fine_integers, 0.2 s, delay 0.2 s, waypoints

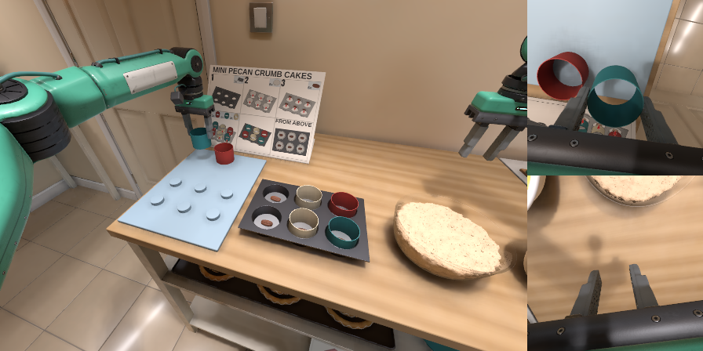R 520 -483 1014, 0 0 -100, 32 95 0, 36. L 774 195 942, 0 0 -100, 32 95 0, 62. Base. Head -1 38. Camera 142 -3 1255, 79 -2 -62, -2 -100 0
52017,-48327,101361,5118,30966,-21,3584,77359,19467,94239,-5060,-30993,32,6247,0,0,0,-213,6616

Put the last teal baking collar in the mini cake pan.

52044,-48359,101317,5119,30967,-19,3584,74405,16327,95965,-5139,-30995,-14,6038,-28,-13,5,-219,6614
